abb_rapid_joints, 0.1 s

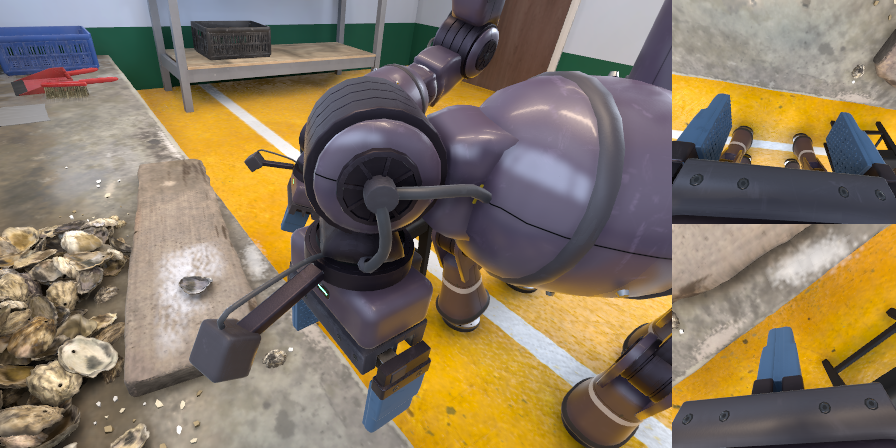R joints 30 15 4 91 -1 -58 37, 541 -323 118, 29 -14 -95, -45 -89 0, 0. L joints 65 8 -15 83 7 -98 31, 687 40 260, -1 0 -100, 0 -100 0, 94. Torso joints 24. Camera 814 186 517, -49 -67 -56, -83 56 6
T_ROB_R: MoveAbsJ [29.9,14.9,3.7,91.4,-0.5,-58.2,36.7], vmax, fine, tool0;
T_ROB_R: g_MoveTo 0.0;
T_ROB_L: MoveAbsJ [65.1,8.1,-15.0,82.9,7.2,-98.0,30.9], vmax, fine, tool0;
T_ROB_L: g_MoveTo 94.0;
Set_torso [23.9];

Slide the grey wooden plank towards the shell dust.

T_ROB_R: MoveAbsJ [35.1,14.6,0.4,87.9,-1.5,-58.4,34.3], vmax, fine, tool0;
T_ROB_R: g_MoveTo 0.4;
